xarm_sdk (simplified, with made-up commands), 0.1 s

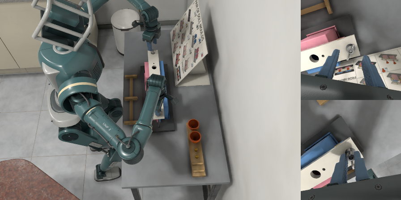R 361 -261 180, -2 -5 -100, -51 -86 5, 14. L 429 121 206, 0 0 -100, 65 76 0, 46. Base. Camera 215 -969 1378, 9 54 -84, 97 -24 -5
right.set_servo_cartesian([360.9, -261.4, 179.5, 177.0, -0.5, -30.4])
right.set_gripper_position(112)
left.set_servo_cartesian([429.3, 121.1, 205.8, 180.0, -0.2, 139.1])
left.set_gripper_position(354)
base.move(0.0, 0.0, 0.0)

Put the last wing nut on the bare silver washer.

right.set_servo_cartesian([360.9, -261.3, 174.7, 177.0, -0.5, -30.4])
right.set_gripper_position(1)
left.set_servo_cartesian([429.2, 121.1, 205.7, 180.0, -0.2, 139.1])
